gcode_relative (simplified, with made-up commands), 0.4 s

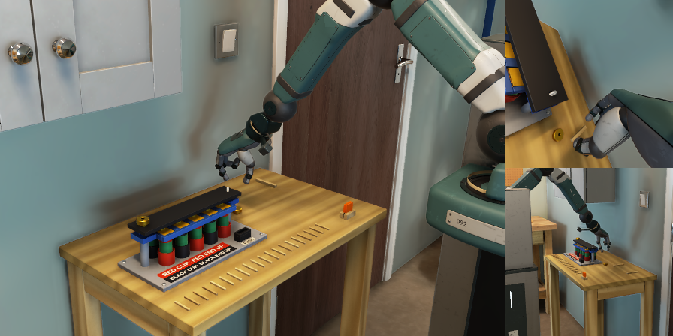R 89 -605 98, -24 -11 -96, 37 -93 2, 22, tips 15 21 124, 15 73 125, 6 43 74. Base. Camera 1068 294 628, -71 -61 -35, -66 75 2

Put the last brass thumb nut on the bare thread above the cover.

G91 G1 X0.0 Y-0.2 Z-48.2 A0.1 B1.5 C2.2 S22.9
